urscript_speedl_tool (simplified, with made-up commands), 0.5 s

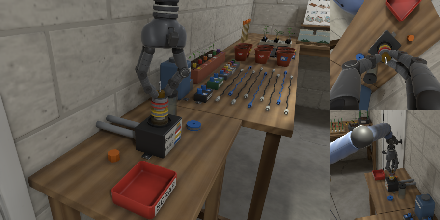R -7 225 613, -5 100 0, -97 -5 -22, 18, tips 0 -21 176, 15 19 178, -15 19 177. Camera 398, 1 42 91, 100 -2 0

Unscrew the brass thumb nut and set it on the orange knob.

speedl(in_tool([-0.006, 0.002, 0.001, 0.00, 0.08, -1.69]), a=5)
rq_move(252)
set_thumb([0.000, 0.003, -0.001])
set_index([0.000, -0.003, -0.001])
set_middle([0.000, -0.004, -0.001])
